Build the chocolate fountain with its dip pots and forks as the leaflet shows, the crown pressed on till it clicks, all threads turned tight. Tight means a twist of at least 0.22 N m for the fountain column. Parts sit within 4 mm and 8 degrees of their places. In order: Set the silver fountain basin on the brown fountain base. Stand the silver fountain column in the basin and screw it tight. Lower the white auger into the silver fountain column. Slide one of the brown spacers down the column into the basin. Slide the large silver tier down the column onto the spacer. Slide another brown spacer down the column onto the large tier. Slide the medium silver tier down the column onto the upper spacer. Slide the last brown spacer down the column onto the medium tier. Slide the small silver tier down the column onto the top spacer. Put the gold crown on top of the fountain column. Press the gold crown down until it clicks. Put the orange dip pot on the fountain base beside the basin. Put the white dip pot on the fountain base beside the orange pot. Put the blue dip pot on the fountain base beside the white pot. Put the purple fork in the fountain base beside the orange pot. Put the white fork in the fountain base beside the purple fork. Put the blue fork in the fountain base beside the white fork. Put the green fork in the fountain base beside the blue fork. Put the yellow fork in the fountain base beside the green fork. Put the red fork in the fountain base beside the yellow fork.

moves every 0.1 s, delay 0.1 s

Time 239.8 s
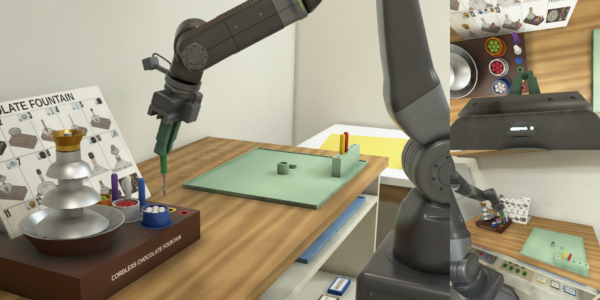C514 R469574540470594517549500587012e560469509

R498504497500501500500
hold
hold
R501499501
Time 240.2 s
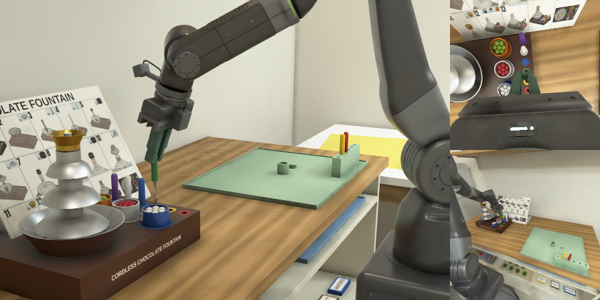C514 R465577536470594518550500586012e557470508

hold
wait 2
R502499502
hold
hold
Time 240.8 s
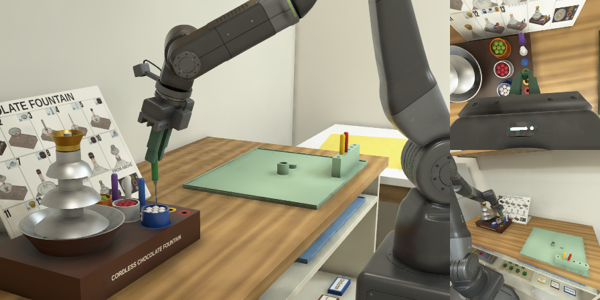C514 R465577537471594517550500586012e557470508

hold
R501504499499500501500
R501508499
R501512499499500501500
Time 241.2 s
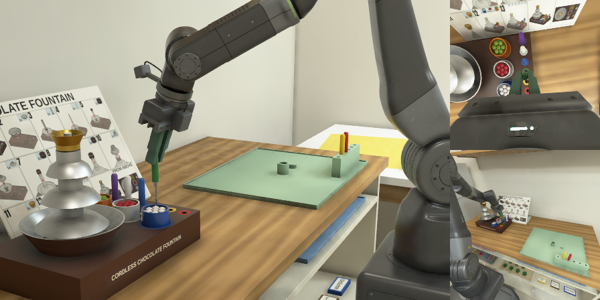C514 R465577536470594517550500586012e557471508

R501516500
R501520500
R501523500
R501519500
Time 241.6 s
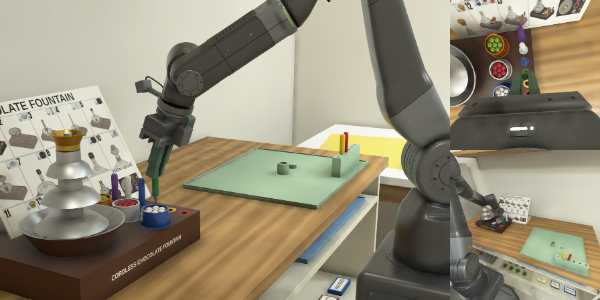C514 R465584536469594516550502586012e553472509

R501514500
R501506500
hold
hold
